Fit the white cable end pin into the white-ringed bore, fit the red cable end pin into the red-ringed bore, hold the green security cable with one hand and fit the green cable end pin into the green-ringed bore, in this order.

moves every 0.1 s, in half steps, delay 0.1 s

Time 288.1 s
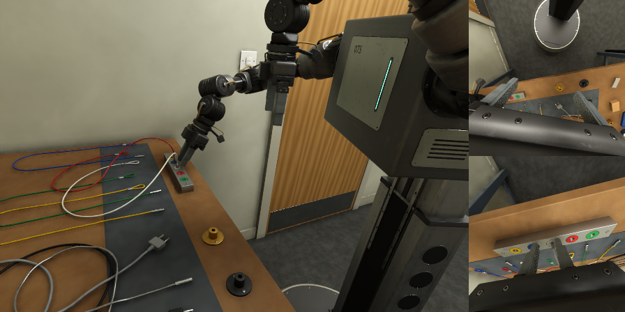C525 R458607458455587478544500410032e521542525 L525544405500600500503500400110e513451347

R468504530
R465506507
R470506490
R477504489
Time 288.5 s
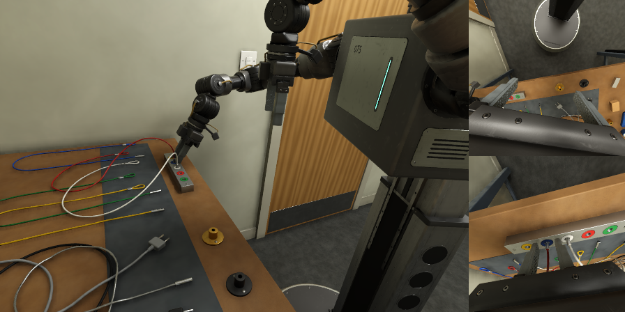C525 R452607463455587478544500410032e522541527 L524544405500600500503500400110e513451347

R489502494
hold
R500500500
R500500500500500500468
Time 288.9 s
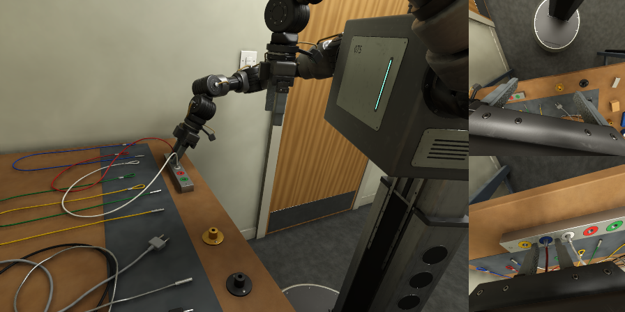C525 R450608462455587478544500410032e520542525 L524544405500600500503500400110e513451347

hold
hold
hold
hold
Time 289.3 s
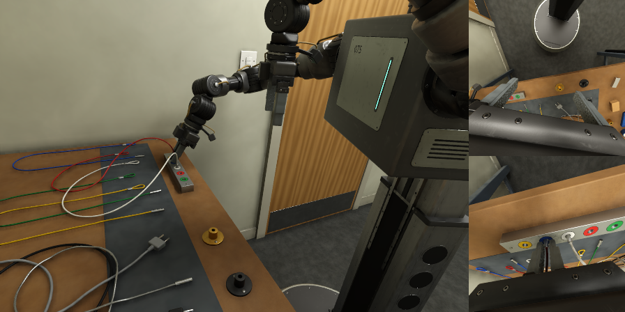C525 R450608462455587478544500410007e520542524 L524544404500600500503500400110e513451347

hold
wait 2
R500490500
R500482500
R500470500
